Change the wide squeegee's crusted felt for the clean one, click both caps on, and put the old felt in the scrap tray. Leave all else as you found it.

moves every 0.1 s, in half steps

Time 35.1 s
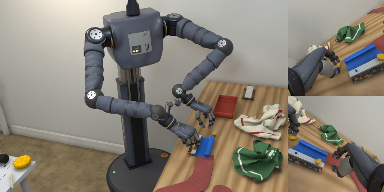C528 R537733559526597499588476459025t512526621i525564627m505567626r490540565l478539559e429683593 L561737601519596481409525534014t515468624i524439625m506440625r490459566l479461559e587653645

R495508486497492530500t501499502l501500500 L425496443478500483500t500497500i500505500m500505500e409524435
R517514541497494520500t501500501m501500500e529492495 L436502441478500483500t500496500i500505500m500505500e405512440
R524514561496498512500 L452506451481500485500t500495500i500505500m500505500e422514458
R520508553 L469508461486500489500i500505500m500504500
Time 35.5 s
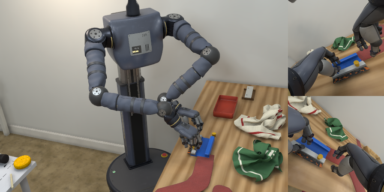C528 R537735561506600498593493464030t513524623i524569626m506569626r490540566l479539559e435680591 L546736587532588464414543528003t515464624i524445625m506447625r490459566l479461559e568657633

R513504533t501501501 L484508478t500496500i500504500
R506502515t502501501i499500499m500499499 L494504491496502499500t500496500
Lt499495500
Lt500499500i499502500m500501500
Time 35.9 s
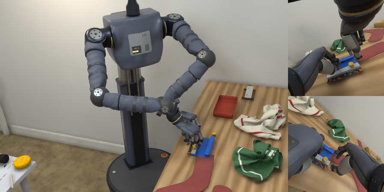C528 R539736565506600497593494463029t515525624i524568625m506568625r490540566l479539559e436681592 L544737584534585460415546526000t516460624i524449626m506449625r490459566l479461559e564659631

Lt500495498i499504499m500503499r500500499l500500499
Lt501490496i498506497m500505497r500500497l500500497
L502500501t501488496m499505497
L501498506t500497499i499501499m500501499r500500497l501499497
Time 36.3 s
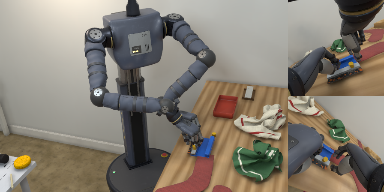C528 R539736565506600497593493464028t515525624i523569625m506568625r490540566l479539559e436681592 L544737584534585460415546526000t515458624i524451625m506451625r490459564l479461557e564659632

Lr500500497l501499498
Lr500500497l500499498
Lr500499498
hold
R500502500
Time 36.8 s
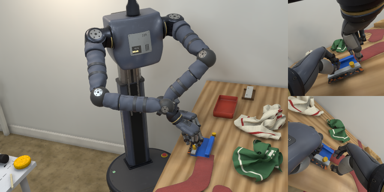C528 R539736565506600497593493463028t515525624i523569625m506568625r490540566l479539559e436681592 L544737585534585460415546526000t515459624i523450625m507450625r490459560l479460554e565659632

R507512513502498501500 L504512491
R517524531 L507528480
R519532532 L507536480502498501500
R513536520t500502500i500499500m500498500 L505536486
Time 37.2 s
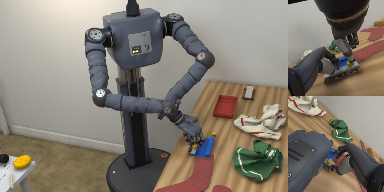C528 R541740570505600498593494464028t515525624i523569625m506568625r490540566l479539559e438684594 L545742582534586461415545526000t515459624i523450625m507450625r490459560l479460554e563662632

R506530509t500504500i500496500m500496500 L502530494
R502520504m500496500 L498524499
R499510502t500504500i500496500m500496500 L500520500t501495499i499503499m499503499l500500501
R500506500t500504500i500496500m500496500 L502524501t501487495i498509497m499508496
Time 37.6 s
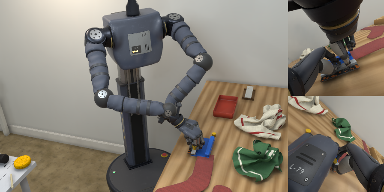C528 R542744571506600498593494464020t515529624i523565625m506564625r490540566l479539559e439686596 L545745581534585461415546525000t515456623i524448626m507448625r490459560l478460554e561665632

Ri500496500m500496500 L502528501t503479490i496514494m498513493r500500499l500500499
Rt499503500i500496500m500501500 L502532501t503478489r500499497l500499498
Rt499504500i500496500 L500534500503502502500
Rt500499500i500498500 L503538500i498515493l501499498
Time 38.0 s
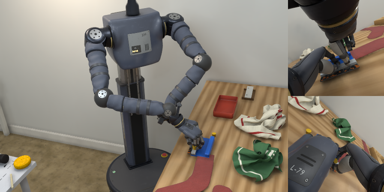C528 R542744572506600498593494464015t515532624i524561625m506564625r490540566l479539559e439686596 L545746581535584460415547525000t516453622i522447626m509448624r490458558l478459553e560665632

R502504494t501507498i499497499m500494498r500500499 L503538500r499499498
Rt502515495i499493497m500489496r500500497l500500498 Ll500500498
Rt502522492i498489496m500487495 Li495513494
Rt502519493m500489496r500500497l501500497 Lr500500499
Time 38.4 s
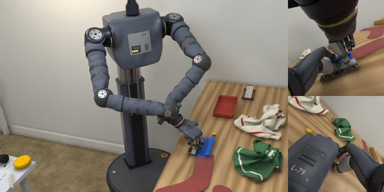C528 R542745572506600498593494464011t515535624i524559625m506562625r490540564l479539558e439686596 L545746581536584460416548525000t516453622i525450625m509448623r490457556l478458551e560666632

Rt501516494i499492497m499491496r500500497
Rl501501498
Rr500500497l500500498 Li497516493
R506502489
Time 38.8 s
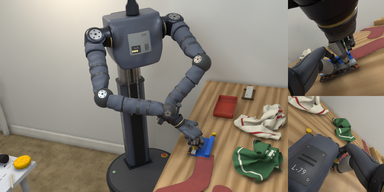C528 R542745572506600498593494464010t515535623i524558625m505561625r490540560l479540555e439686596 L545746581536584460416548525000t516453622i519446626m508448623r490457556l478459551e560666632

Ri498493498r500501497l500500498
R506502489t501517494m500491497l500501498
Rt501520492i498492497m500490496r500501498l500501498
Rt501523491i498491497m500489496
Rt502524490i498490496m500489495r499501499l500501499
R503498490l500501499
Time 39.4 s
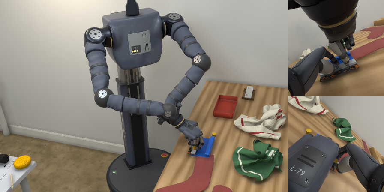C528 R542745571506600498593494464009t516535624i524558625m506560625r490542557l478541552e440686596 L545746580536584459416548525000t515453622i518446626m508448623r490457556l478459551e560666632

R503494490r500501499 L503538502
R506490489 L503540502
R506486489
R506482489 L502542504
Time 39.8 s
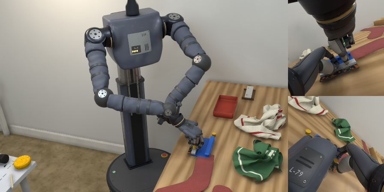C528 R542744571505600498593494464009t516535624i524558624m506560625r490542556l478541551e440685596 L545746580536584459416548525000t515453622i518446626m508448623r490457556l478459551e560666632

R503488492
R502498494 L503544502
R503496492
R505494494t499515494i498494498m500492496r499501499 L503546502
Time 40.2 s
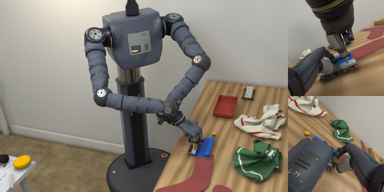C528 R542740571506600498593494464009t516536623i524558624m506561625r490542556l478541551e439684595 L545746580536584459416548525000t515453622i518446626m508447623r490457556l478459551e560666632

R504494495t499515495
R505498494m500491496 L503548502
R503502492i499494498
hold
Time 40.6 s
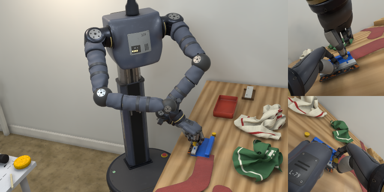C528 R542739571506600498593494464009t515535623i523558625m507562625r490543556l478541551e439684594 L545746580536584459416549525000t515453622i518446626m508447623r490457556l478459551e559666632

hold
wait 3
R506510492
hold
hold
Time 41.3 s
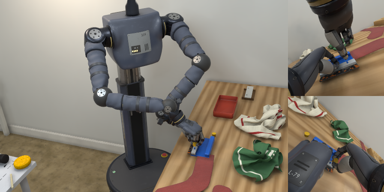C528 R542739571506600498593494464009t515535624i524558625m507562625r490543556l478541551e439684594 L545746580536584459416549525000t515453622i518446626m508447623r490457556l478459551e559666632

hold
R500502487502492501500t501514495i499496499 Lt503483492i502516494m497514496
R491500478502484501500t501511496i499497499m499491496 Lt502486494i502515495m497512497
R477502465502476501500t501510497i499497499m499492497 Lt502488495i501513495m497511498
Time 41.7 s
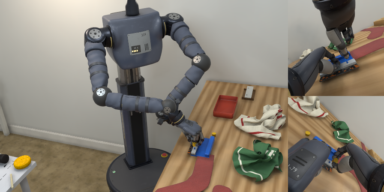C528 R541738569505600498595494470010t515535623i524558625m506561625r490543556l478541551e438682593 L545746580536584459416549525000t515452622i523448626m507447623r490457556l478459551e559666632

R465510453502468501500t500508497i499498499m499493497 Lt501490496
R458516443502466501500 Lt502491496i498509496m500510498
R456524442501466498500m500493497 L504544508t502492497m500510499
R458532446501466498500i500497499 L502524507t502493497i498508497
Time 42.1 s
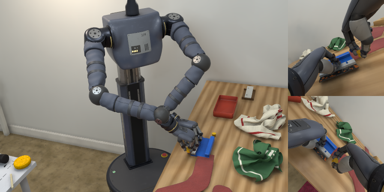C528 R533740561505600500599495490010t515535623i523559625m505561625r490543556l478541551e435679591 L545746580537584459416549525000t515452622i524448626m506446623r490457556l478459551e559666632

R464538452500466500500t500510497i500496499 L504502505m500510499
R477536470500470500500m500492497 L505488504510500510500t501493497
R488532486500478500500i499497499 L505478504513500515500t501493497m500508497
R494526498500488500500t500508498i499498500m500494498 L504474501518498519500t500499499i499502499m499500499r500501502l501500501
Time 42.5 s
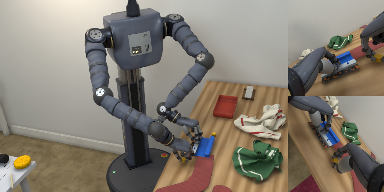C528 R526748552506600502599494513010t515535623i524558625m506561625r490543556l478541551e440681592 L546744581531589465413541529000t516455623i524449626m507450625r490457556l478459551e564661632

R497522500t499506499i499499500 L504480501526500522500t499510501i500491500m500490500r500502506l501502505
R497516500 L506486499529500525500t499518502i500485501m501485501l501502507
L507488500529500525500t499518502i501486500m500484501r500501508l501502506
R498508499499500502500t499507498i500498499 L507494500529500525500i500490500r500501505
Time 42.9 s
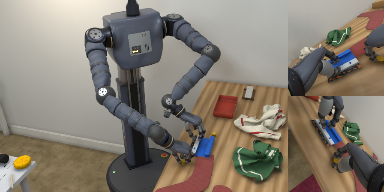C528 R526750553506600502599493515010t515535624i523559625m506561625r490543556l478541551e442681593 L546741582517597481409522534013t515467624i524438626m507439625r490459561l479461556e572654634

Rt499509497i500497499 L507498500527500523500t500505500l500500502
Rt499510497i499496499m500493497 L506500499521500519500r500500501
Ri499497499 L504502498513500513500l500500501
L501502498507500508500
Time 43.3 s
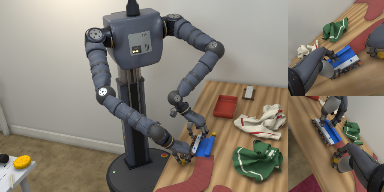C528 R526750552506600502599494515010t515535624i524559625m506561625r490543556l478541551e442681593 L547740582501600499407501536028t515475624i524432626m506432625r490460566l479461559e576651636

hold
L501502498
hold
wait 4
L500502497
